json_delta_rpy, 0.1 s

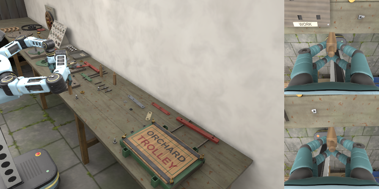R 414 -165 1033, 0 0 -100, -3 -100 0, 16, tips 18 -16 130, 19 16 130, -19 5 126, -19 -6 126. L 422 85 1033, 0 0 -100, -3 -100 0, 16, tips 19 16 130, 19 -16 130, -19 -5 127, -19 5 127. Base. Camera -60 -1525 1797, 56 63 -53, 76 -65 3

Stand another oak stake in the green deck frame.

{"right": {"position": {"x": -0.4, "y": -0.2, "z": 0.1}, "grip": 0.01}, "left": {"position": {"x": -0.4, "y": -0.2, "z": 0.2}, "grip": 0.01}, "base": {"forward": 0.1, "left": -22.3, "turn_left": 0.0}}
